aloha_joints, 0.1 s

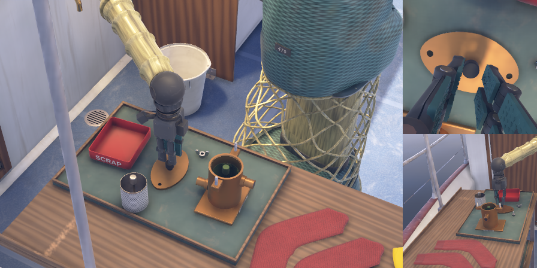R joints 107 25 77 96 105 83 -39, 746 27 925, 0 1 -100, -95 -31 -1, 25. Torso joints 517. Camera 1635 905 2259, -53 -46 -71, -66 75 1
[1.876, 0.432, 1.346, 1.676, 1.838, 1.441, -0.688, 0.22, 0.517]

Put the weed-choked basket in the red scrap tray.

[1.928, 0.392, 1.391, 1.631, 1.897, 1.506, -0.685, 0.22, 0.516]
